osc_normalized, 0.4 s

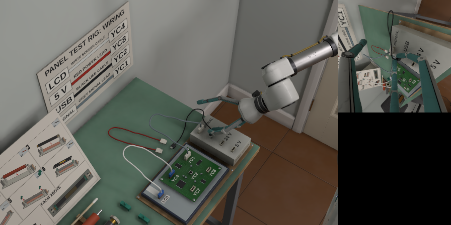R 484 -249 90, 66 22 -72, -72 48 -51, 67, tips 0 -96 200, 10 7 200, -10 6 200. Base. Camera 142 731 1437, 29 -56 -78, -89 -46 0

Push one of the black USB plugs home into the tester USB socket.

[-0.005, -0.001, -0.007, 0.000, 0.000, 0.000, 0.27, 0.000, 0.000, 0.000, 0.000, 0.000, 0.000, 0.000, 0.000, 0.000, 0.000, 0.000, 0.000]
